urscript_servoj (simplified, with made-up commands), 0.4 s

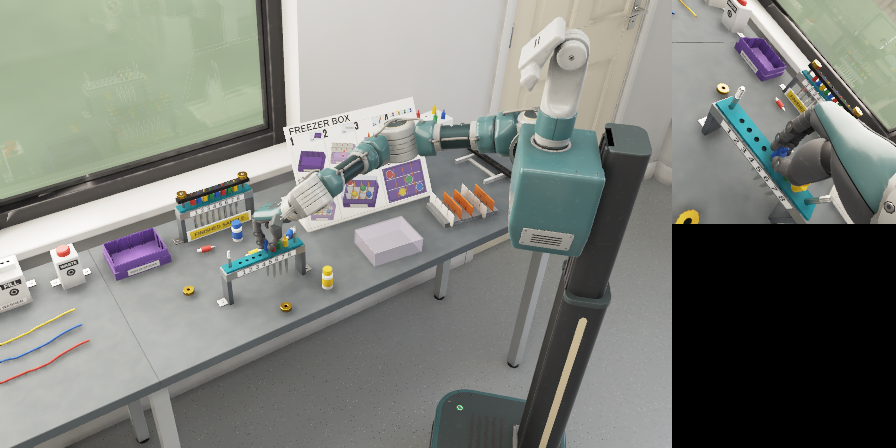R joints 76 9 -83 76 32 -87 88, 666 61 136, 11 -1 -99, 93 -35 11, 5, tips 14 36 124, 25 54 126, 6 56 125, -10 43 56, -21 40 52. Torso joints 702. Base. Camera 220 1261 1163, 18 -78 -61, -97 -23 1
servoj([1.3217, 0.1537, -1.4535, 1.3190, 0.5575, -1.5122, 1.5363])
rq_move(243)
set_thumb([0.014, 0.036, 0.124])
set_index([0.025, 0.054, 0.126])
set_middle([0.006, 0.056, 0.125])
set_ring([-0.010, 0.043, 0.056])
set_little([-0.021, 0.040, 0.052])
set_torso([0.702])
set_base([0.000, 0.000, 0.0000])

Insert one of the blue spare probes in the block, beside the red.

servoj([1.3048, 0.1517, -1.4602, 1.3126, 0.5433, -1.4981, 1.5442])
rq_move(255)
set_thumb([0.016, 0.047, 0.121])
set_index([0.022, 0.046, 0.123])
set_middle([0.006, 0.052, 0.123])
set_little([-0.020, 0.040, 0.053])
set_base([0.000, 0.000, -0.0002])
